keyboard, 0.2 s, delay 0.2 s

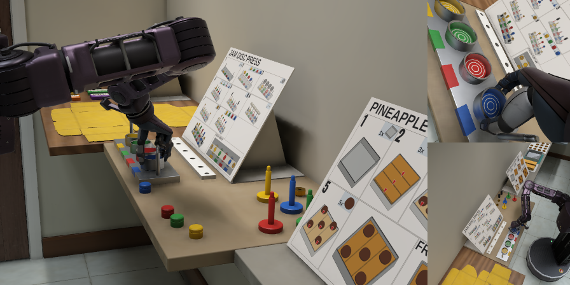R -139 419 1343, -2 100 -7, 66 7 75, 52, tips 14 6 105, 20 71 105, 5 70 105, -8 36 47, -18 35 43. Base. Camera 463, 0 27 96, 100 -1 0

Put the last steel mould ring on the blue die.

> d1 r17 s1 i1 l1 z17 thumb -1 -2 0 index 0 2 0 middle 0 3 0 ring 0 -2 3 little 0 -1 4
